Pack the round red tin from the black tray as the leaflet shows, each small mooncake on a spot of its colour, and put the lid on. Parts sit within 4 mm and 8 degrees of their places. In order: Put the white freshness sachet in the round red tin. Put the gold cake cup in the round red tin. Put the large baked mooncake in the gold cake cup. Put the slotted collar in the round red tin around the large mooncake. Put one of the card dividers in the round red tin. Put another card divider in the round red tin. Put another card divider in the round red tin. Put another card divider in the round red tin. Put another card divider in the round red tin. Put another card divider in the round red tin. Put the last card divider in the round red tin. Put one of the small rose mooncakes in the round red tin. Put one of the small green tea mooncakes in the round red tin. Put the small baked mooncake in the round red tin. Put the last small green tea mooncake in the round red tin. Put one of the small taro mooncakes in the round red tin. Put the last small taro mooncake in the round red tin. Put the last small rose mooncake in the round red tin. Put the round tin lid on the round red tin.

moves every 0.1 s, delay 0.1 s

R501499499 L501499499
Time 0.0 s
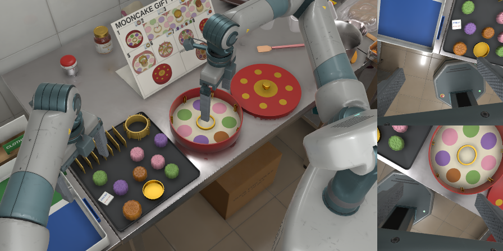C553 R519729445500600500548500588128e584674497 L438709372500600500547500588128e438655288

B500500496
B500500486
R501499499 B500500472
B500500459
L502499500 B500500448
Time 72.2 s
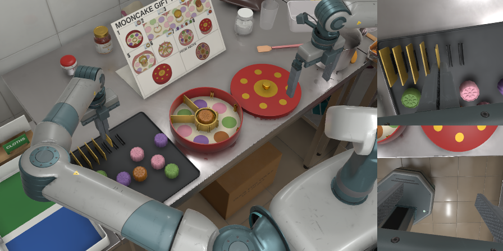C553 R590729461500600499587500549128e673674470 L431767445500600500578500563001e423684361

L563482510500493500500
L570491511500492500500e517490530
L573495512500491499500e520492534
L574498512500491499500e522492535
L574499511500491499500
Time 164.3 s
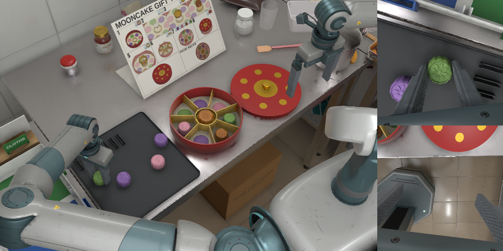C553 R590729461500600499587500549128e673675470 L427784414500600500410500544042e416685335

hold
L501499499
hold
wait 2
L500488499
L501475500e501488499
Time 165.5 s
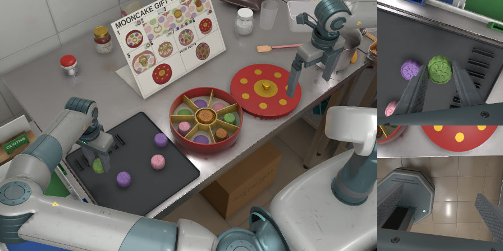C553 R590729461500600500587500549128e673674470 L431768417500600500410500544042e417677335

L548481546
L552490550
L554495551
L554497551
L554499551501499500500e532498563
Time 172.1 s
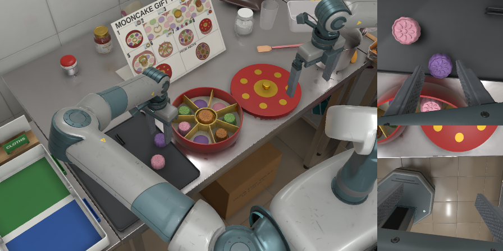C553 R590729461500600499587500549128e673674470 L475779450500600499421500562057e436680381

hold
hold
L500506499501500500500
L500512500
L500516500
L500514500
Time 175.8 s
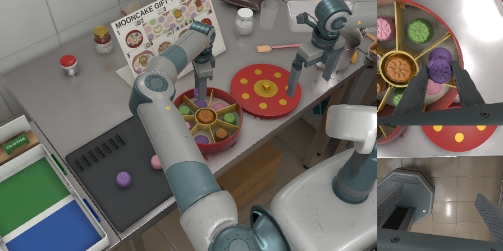C553 R590729461500600499587500549128e673674470 L509771492500600500478500597041e476687414

hold
L500506498
L500513499
L500521499
L499524499
L499525498
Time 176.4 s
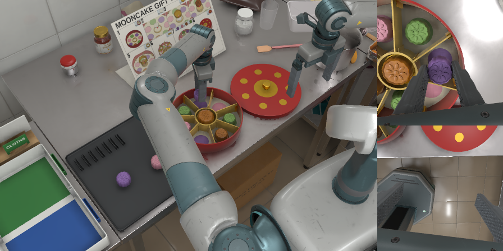C553 R590729461500600499587500549128e673674470 L509775492500600500478500597041e476689415

L499522498
L499517498
L500513498
hold
hold
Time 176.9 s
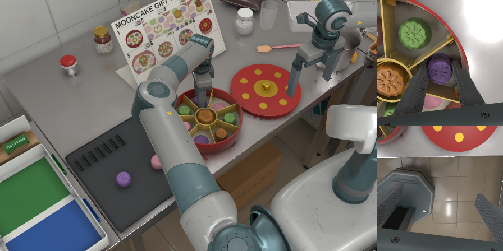C553 R590729461500600499587500549128e673674470 L509784492500600500478500597041e477695415

hold
hold
L500500498500500500510
hold
hold
hold
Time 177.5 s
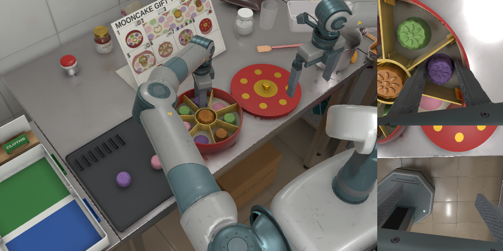C553 R590729461500600499587500549128e673674470 L509785492500600500478500597051e477696415

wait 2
Re499502501 L499486499e503491501
L499473499
L499458499
L498450496
L493453489500501500500
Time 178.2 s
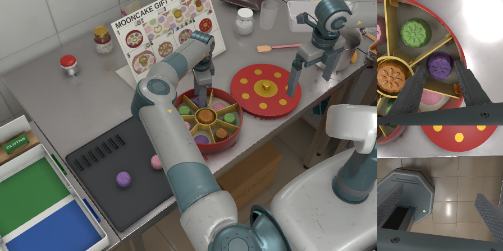C553 R590729461500600499587500549128e673674470 L509778492500600500478500597051e477691415

L485461480500502500500
L474475466500504500500
L464485454500506500505
L458494445499508500500
L455497441499509500500
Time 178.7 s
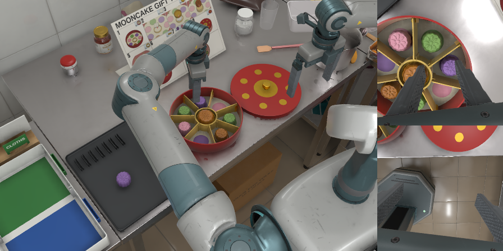C553 R590729461500600499587500549128e673674470 L500764481500600501482499598056e460679404

L455499439499509499500e446492453
L454499439499509499500
L454500438499510500500
L453500438499510500500
L453500438499510500500
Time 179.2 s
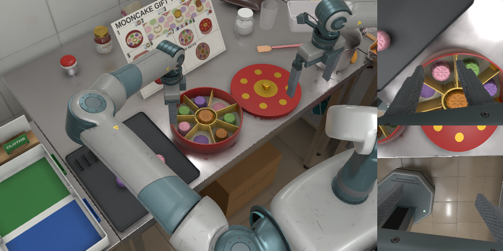C553 R590729461500600499587500549128e673675470 L483764460500600501494499600056e442676387

L453500438499510500500e461499441
L453500438499510500500e464500438
L454500439499510500500e467502436
L454502440499510500500e471506437
L456506441499509500500e474509436
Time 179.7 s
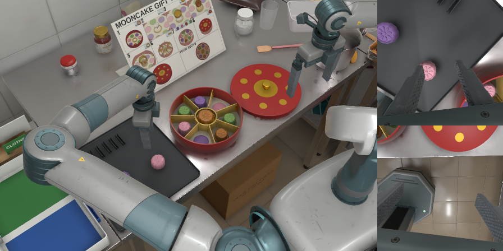C553 R590729461500600499587500549128e673675470 L464764436500600501508499600056e425675362

L460513446499508500500e479511442
L465519453499507500500e484512450
L474527464499506500500
L482532475
L490530486500503500500
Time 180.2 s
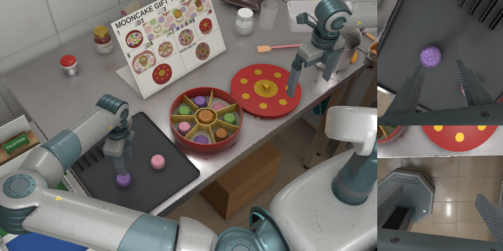C553 R590729461500600499587500549128e673675470 L449770415500600501520499598056e417680339

L495524493
L499515497
hold
hold
hold
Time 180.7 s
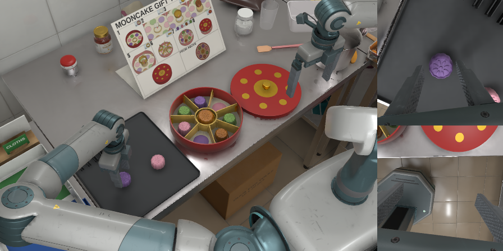C553 R590729461500600499587500549128e673675470 L446779412501600500522500598056e416685336

hold
hold
hold
L501499500
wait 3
L501506500
L501512500499500501500
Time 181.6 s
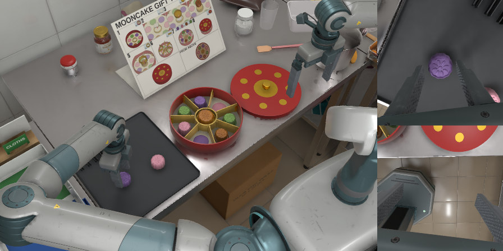C553 R590729461500600499587500549128e673675470 L446779412500600500522500598056e416685336

L501515500
L501513500
L501509499
hold
hold
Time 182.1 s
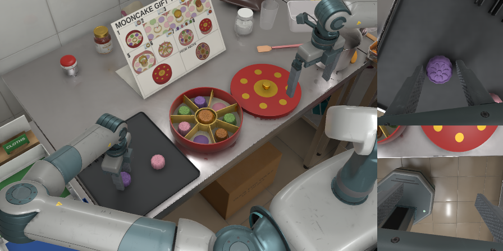C553 R590729461500600499587500549128e673675470 L446784412500600499522501598056e416687339

L500499499501500500482
hold
hold
hold
hold
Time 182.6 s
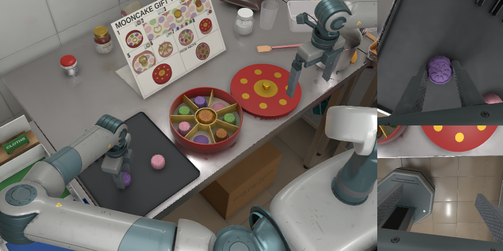C553 R590729461500600499587500549128e673675470 L446785412500600500522500598042e416687338

hold
L501489499500500500496
L501477499
L504461501e502481500
L509451504e503476502
L520450511e506473513
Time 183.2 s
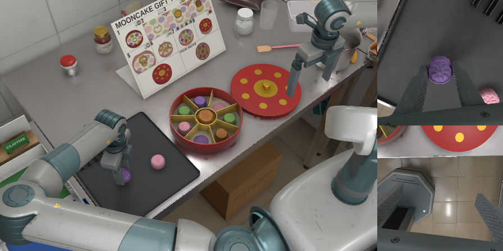C553 R590729461500600499587500549128e673675470 L447777413500600500522500598041e416685337

L532456519
L544467526499500500500
L552477531
L556487533e521488556
L558493535e524491558
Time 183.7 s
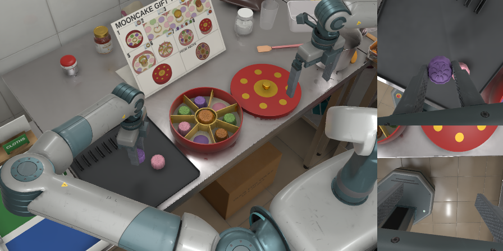C553 R590729461500600499587500549128e673675470 L461762422499600499522501598041e420676348

L559497535e528495560
L559499535e530497558
L560499535e533498557
L559499535e536498555
L558499534e537501552
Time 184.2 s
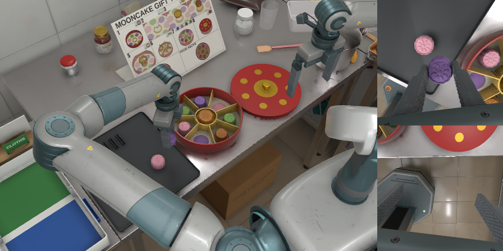C553 R590729461500600499587500549128e673675470 L485761437499600499522501598041e431672371

L555501532e538501548
L549504528
L541508524501500499500
L529515517
L519520511
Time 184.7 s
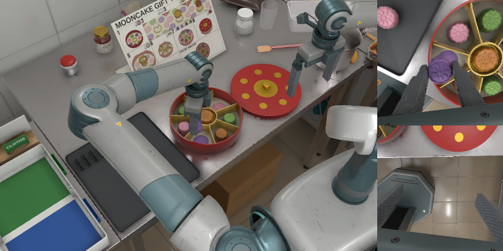C553 R590729461500600499587500549128e673675470 L505763449500600499522501598041e446673391

L510522505
L505519501
L501512500
hold
hold
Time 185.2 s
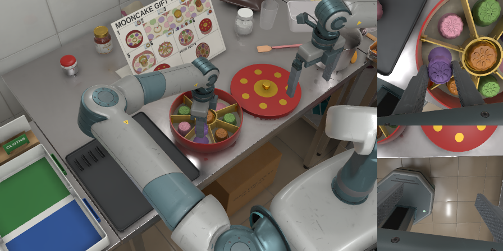C553 R590729461500600499587500549128e673675470 L509771451500600500522500598041e450678395

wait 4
L499499498
hold
hold
L499499498
hold
hold
L500506498
L500513499
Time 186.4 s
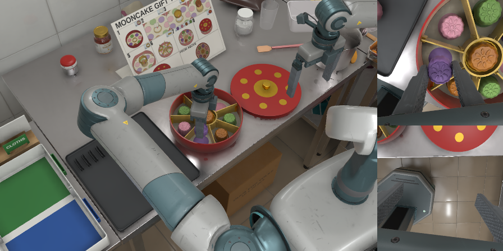C553 R590729461500600499587500549128e673675470 L509771451500600500522500598041e449679395

L500521499
L500525499
L500526498
L500523498
L500518498e503510504
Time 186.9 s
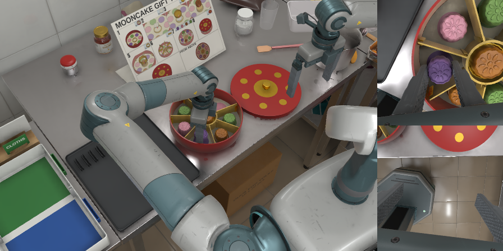C553 R590729461500600499587500549128e673675470 L509780451500600500522500598041e450684396

L500513498
hold
hold
hold
hold
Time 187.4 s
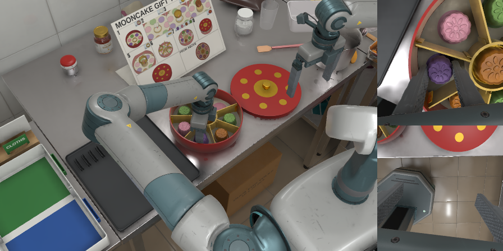C553 R590729461500600499587500549128e673675470 L509785451500600500522500598041e450686397

L500500499500500500510
hold
hold
L499499499
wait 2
L500489498
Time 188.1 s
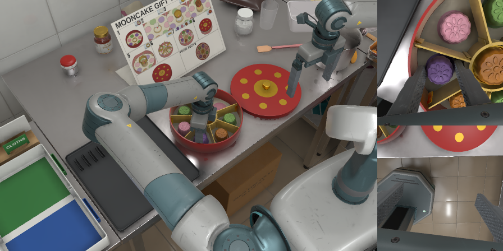C553 R590729461500600499587500549128e673675470 L509785451500600500522500598051e450686397

L500477498
L500463499
L499454498
L494455495500503500500
L487461491500505500500
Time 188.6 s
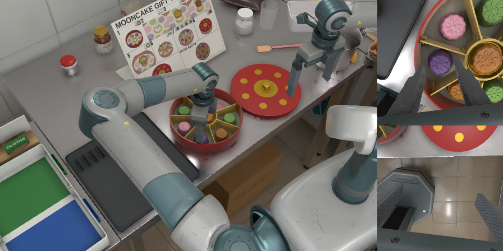C553 R590729461500600499587500549128e673675470 L509773451500600500522500598051e450681396

L474473483500509500500
L463483475500513500506e472490468
L452492468500515500500e465495459
L447497464500517500500
L445502463500517500500
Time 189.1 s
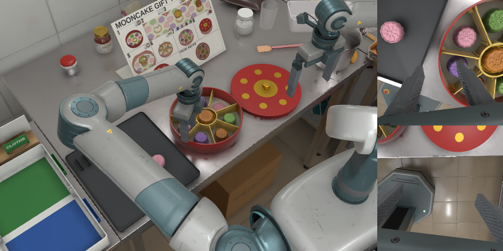C553 R590729461500600499587500549128e673675470 L496765443500600500537500593057e441674385

L446506464500517500500
L452513469500516500500
L460520473500516500500
L472526480500513501500e486515478
L481529486500510501500e492514488
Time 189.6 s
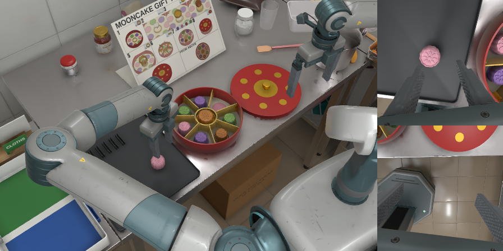C553 R590729461500600499587500549128e673675470 L477769430501600501557499582057e427678366

L490527493
L495523496
L498514498
hold
hold
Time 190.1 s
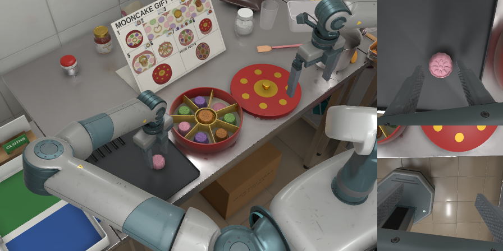C553 R590729461500600499587500549128e673675470 L473779428500600501563499578057e425683363

hold
hold
hold
hold
L501499500
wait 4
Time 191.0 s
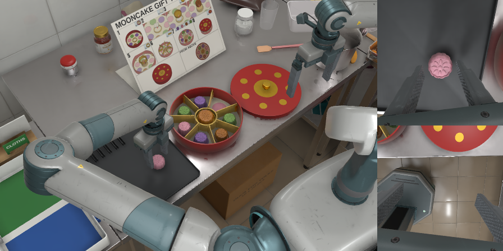C553 R590729461500600499587500549128e673675470 L473779428500600501563499578057e425683363

L500506499499500500500
L500512499
L501516499
L501514499
L501509499
hold
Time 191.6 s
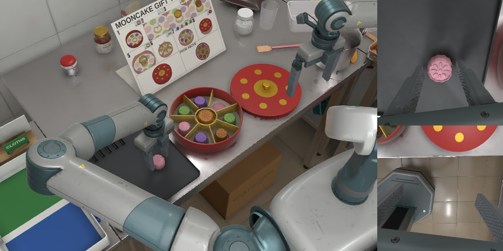C553 R590729461500600499587500549128e673675470 L473783428500600500563500578057e425686365

L500501499
L500500499500500500481
hold
hold
hold
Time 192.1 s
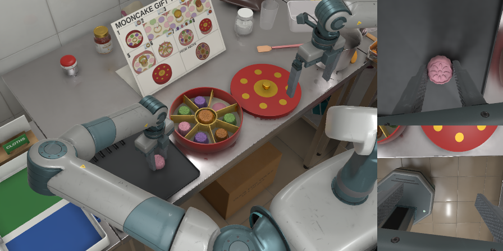C553 R590729461500600499587500549128e673675470 L473785428500600500563500578042e425687365

hold
hold
L500488499
L501476500
L503459503
L508449508e505472503
